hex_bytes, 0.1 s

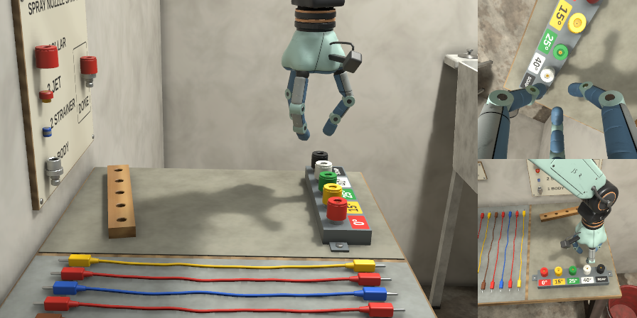R 116 260 906, 2 100 1, -100 2 1, 35, tips 0 -26 147, 22 13 147, -22 13 146. Camera 373, 1 33 94, 100 -2 0

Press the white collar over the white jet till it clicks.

8038BC789800800800BD9800800800800800800800800800
